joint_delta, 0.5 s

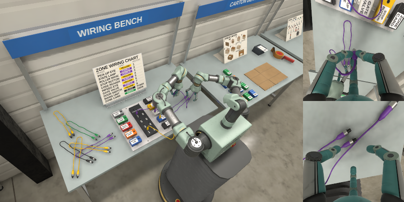R joints 75 51 -77 107 -137 115 -24, 474 -277 63, 0 0 -100, -77 -64 0, 74, tips 0 -44 146, 39 22 147, -39 22 147. L joints 93 1 -80 76 -134 126 77, 509 -66 185, 0 0 -100, 70 72 0, 8, tips 0 15 146, 8 -5 146, -11 -5 146. Torso joints 374. Base. Camera -163 764 1332, 48 -42 -77, -58 -81 9

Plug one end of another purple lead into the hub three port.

R473510497475499463478500t500500500i500500500m500500500 L500500500500500500499492t500484491i483512487m518514486 B500500500
